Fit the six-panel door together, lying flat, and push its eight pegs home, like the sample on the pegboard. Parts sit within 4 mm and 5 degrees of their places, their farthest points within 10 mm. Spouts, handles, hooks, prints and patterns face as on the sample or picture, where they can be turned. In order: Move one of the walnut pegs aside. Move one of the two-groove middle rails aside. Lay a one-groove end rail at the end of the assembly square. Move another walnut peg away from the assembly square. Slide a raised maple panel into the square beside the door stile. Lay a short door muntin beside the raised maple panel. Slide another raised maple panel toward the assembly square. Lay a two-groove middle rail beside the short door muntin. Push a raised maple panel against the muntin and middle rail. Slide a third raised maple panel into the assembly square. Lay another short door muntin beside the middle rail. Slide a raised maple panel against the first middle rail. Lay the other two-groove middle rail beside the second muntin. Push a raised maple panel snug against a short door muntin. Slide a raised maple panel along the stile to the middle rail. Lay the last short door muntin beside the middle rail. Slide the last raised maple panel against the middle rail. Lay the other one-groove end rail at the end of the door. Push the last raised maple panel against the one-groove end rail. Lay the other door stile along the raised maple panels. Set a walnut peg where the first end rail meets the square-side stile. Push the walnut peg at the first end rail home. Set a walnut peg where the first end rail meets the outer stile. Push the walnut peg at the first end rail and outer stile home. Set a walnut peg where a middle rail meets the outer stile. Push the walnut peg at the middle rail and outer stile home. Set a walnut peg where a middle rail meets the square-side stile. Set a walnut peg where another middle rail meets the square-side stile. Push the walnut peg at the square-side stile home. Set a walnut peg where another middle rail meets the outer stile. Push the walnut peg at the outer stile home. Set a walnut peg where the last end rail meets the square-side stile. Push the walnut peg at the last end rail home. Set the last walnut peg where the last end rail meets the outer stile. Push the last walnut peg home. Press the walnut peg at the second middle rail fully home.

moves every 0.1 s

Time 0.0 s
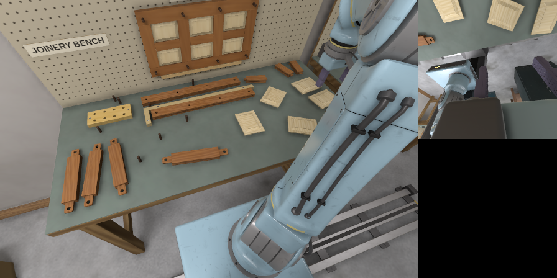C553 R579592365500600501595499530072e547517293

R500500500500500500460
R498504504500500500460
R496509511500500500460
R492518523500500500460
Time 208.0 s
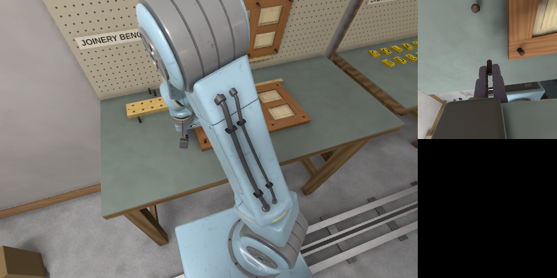C553 R481640355500600501595500531008e494526304

R553499517e524496513
R558500517e525497516
R559500517500500500500e525498517
R560500518e525500518
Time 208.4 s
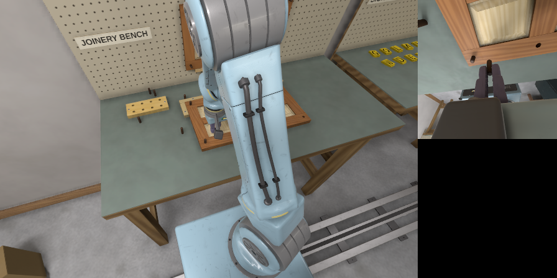C553 R504640362500600501595500531008e506525310

R556501517500500500500e524502518
R551503515e522503518
R538507511e515505517
R523510507e508506514
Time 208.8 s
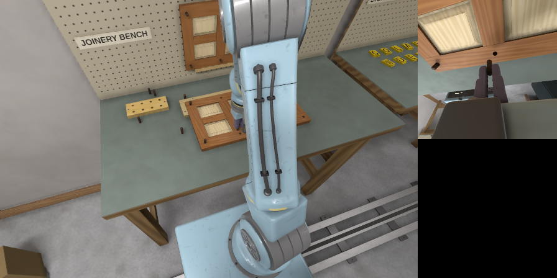C553 R527642368499600501595500531008e515526318

R510507503e503504508
hold
hold
R499500500
R499501500
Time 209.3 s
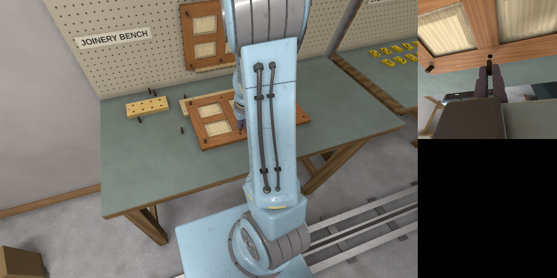C553 R528643369500600501595500531008e516527320

R500507500
R501513501
R501515501
R501513500
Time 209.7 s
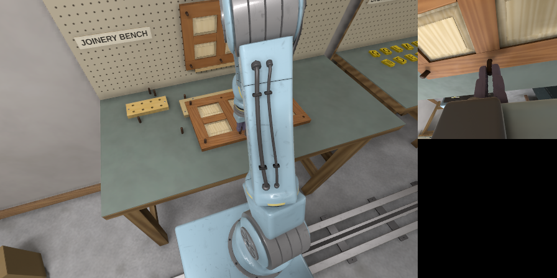C553 R528647369500600500595500531008e516529324

R500512500
R499514500
R500513499
hold
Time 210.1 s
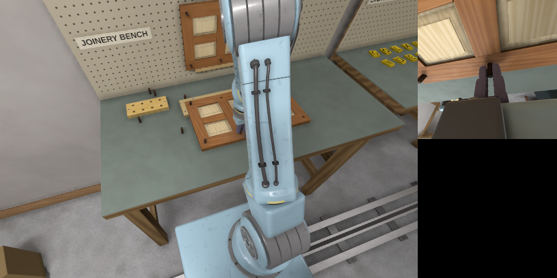C553 R528650369500600501595500531008e516530326

hold
hold
R500504500499500500512
R500501500
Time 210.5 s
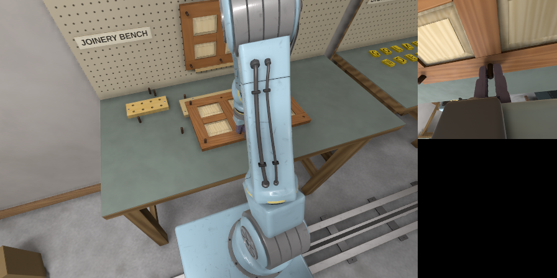C553 R528650369500600501595500531016e516530326

R500499501
R500497500
hold
hold
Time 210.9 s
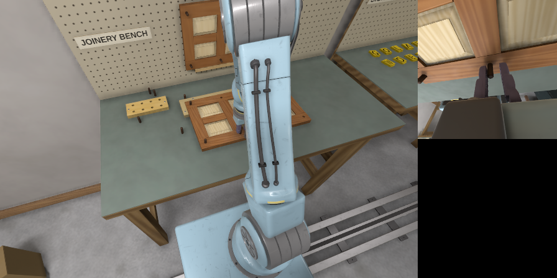C553 R528650369500600501595500531020e516530326

hold
hold
R499490500
R499481500
R503484500
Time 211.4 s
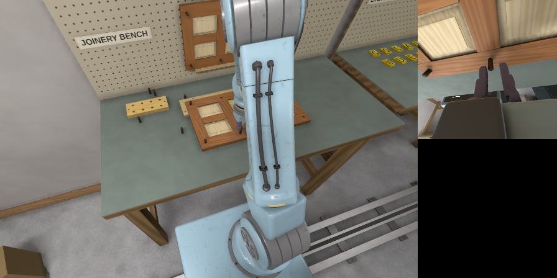C553 R528644369500600501595500531020e516528323

R507493502
R506503502
R502510500
R500513499
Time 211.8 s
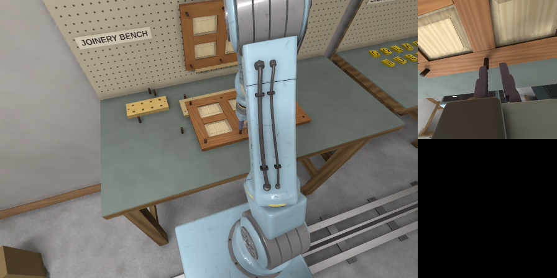C553 R530645370500600501595500531020e517528323

R500514499
R500518499
R500519499
R500519499
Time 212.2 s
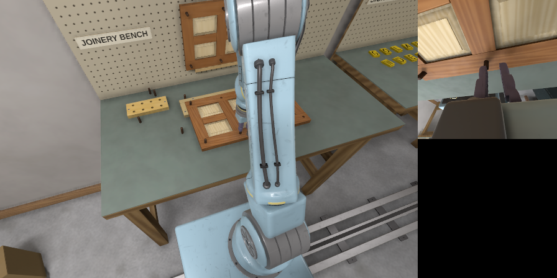C553 R530648370499600501595500531020e517529325

R500518499
R500518499
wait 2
R500509500499500500500
R499500500
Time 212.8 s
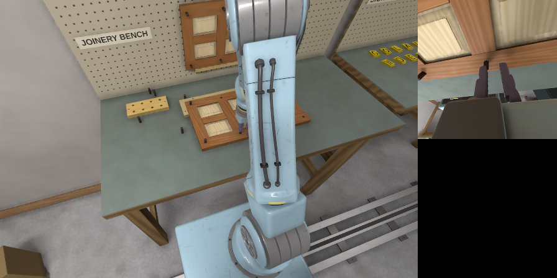C553 R530648369499600501595501531020e518529325

R496492501500500500500
R491486502
R479489503
R465496505e478501495
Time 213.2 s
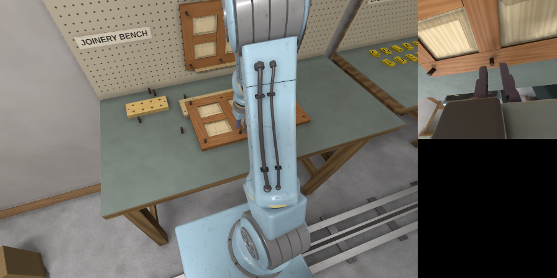C553 R527644370499600501595501531020e515528321

R452500508e470505497
R445501510
R442501510
R440500510
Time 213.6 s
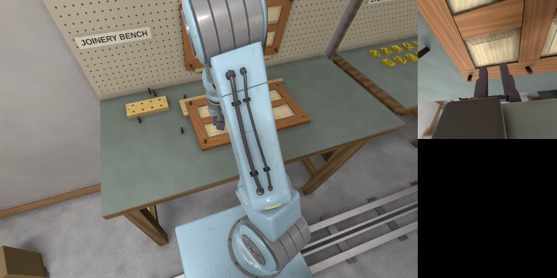C553 R506643374499600501595501531020e502531320

R441500509500500500500
R441501509
R441501510
R441501510500500500500
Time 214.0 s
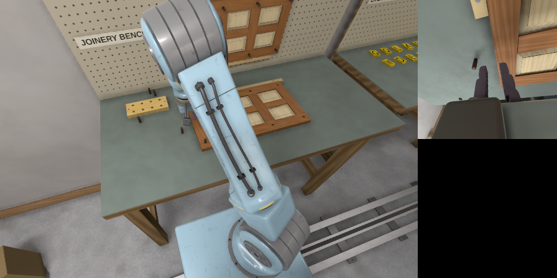C553 R476643379499600501595500531020e488537320

R442500510
R441500510
R441501510e468525500
R443501509500500500500
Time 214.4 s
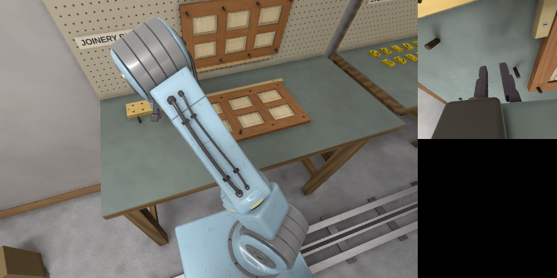C553 R450643383500600501595500531020e475546320

R445501509
R450501509
R463503506
R477504504
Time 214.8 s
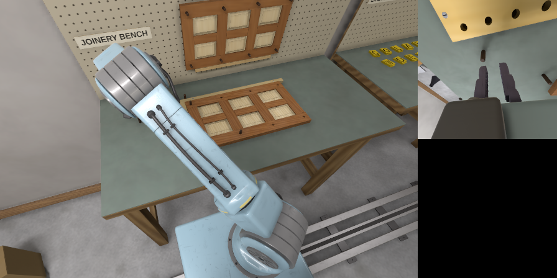C553 R429644387500600501595500531020e465558322

R489503502
hold
hold
hold
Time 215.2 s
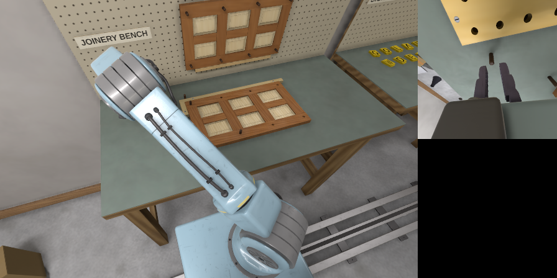C553 R426645387500600501595500531020e463560322

R500507500
R500514500500501500500
R501517500
R502515500
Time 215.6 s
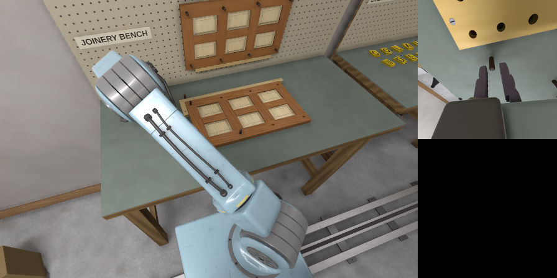C553 R426649387500600501595500530020e463562323

R502509500
hold
hold
R500500500500500500480
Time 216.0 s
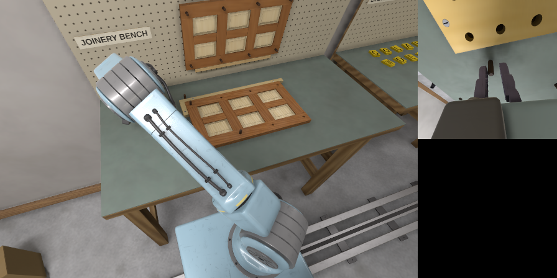C553 R427652387500600501595500530020e462563324

hold
hold
hold
hold
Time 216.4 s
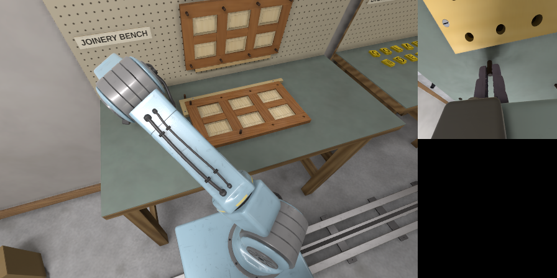C553 R427652387500600501595500530008e462563324

hold
hold
hold
R500490500
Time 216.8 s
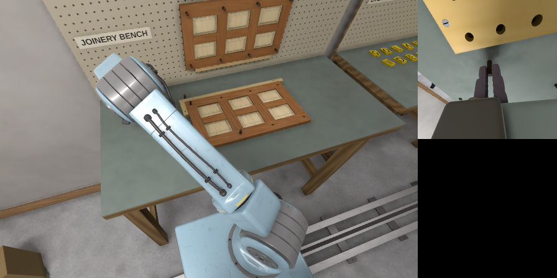C553 R427652387500600501595500530008e462563324

R501480501
R509473504
R519473508
R535482513
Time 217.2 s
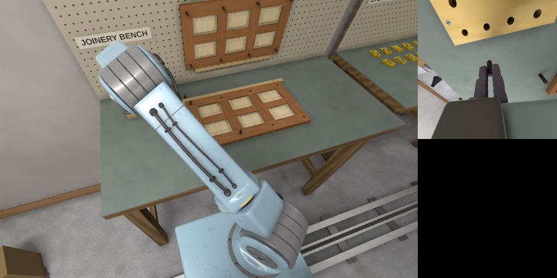C553 R433640389499600501595500530008e466557323

R549493519
R556499522
R559500523e524490515
R560500523e524492516
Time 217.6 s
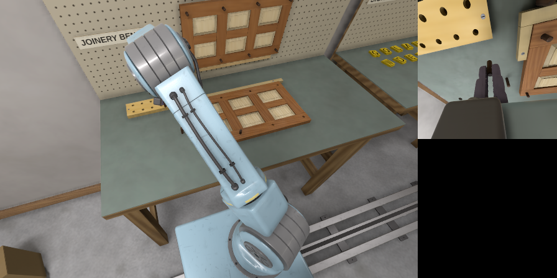C553 R454640398499600501595500530008e477551329

R560501523e527494518
R559500523e528496518
R559499523e528498518
R560500523e529500519
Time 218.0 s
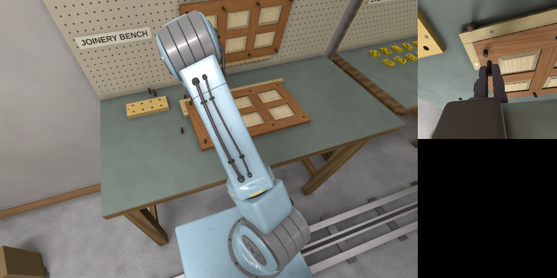C553 R484640409500600501595500530008e490549337

R559501523e529502520
R557502523e529504520
R552504520e526506518
R539506515
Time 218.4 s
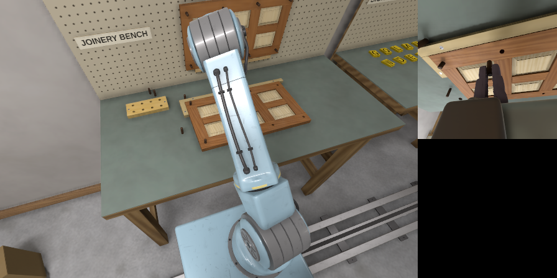C553 R506641417500600501595500530008e502551345

R523508509
R511506504
R503502501
hold
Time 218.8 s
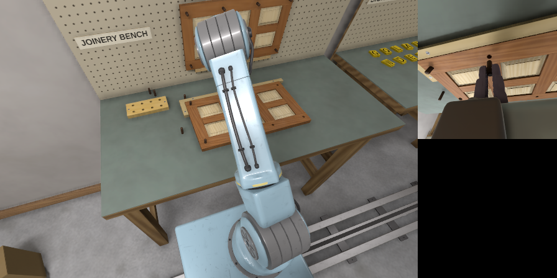C553 R512643419500600501595500530008e506553348

hold
R500507500
R500514500
R500517500
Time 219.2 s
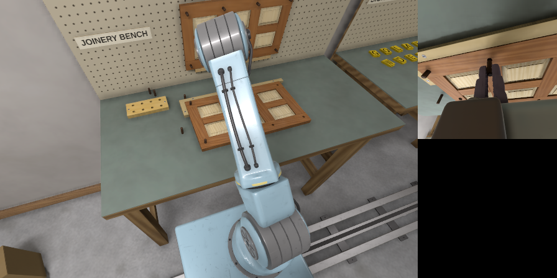C553 R512647419500600501595500530008e505554349

R500515500
R500513500
R500516500
R500516499
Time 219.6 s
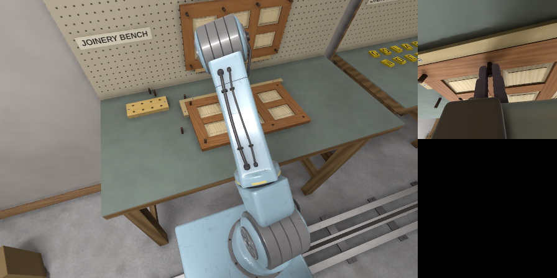C553 R512650420500600502595499530008e505555351

hold
hold
hold
R500506499499500500512
R499501500
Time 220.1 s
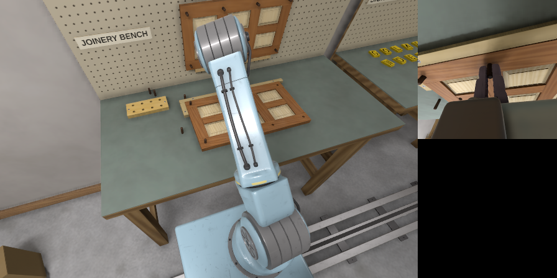C553 R512650420500600502595499530008e505556351

R500497501
hold
hold
hold
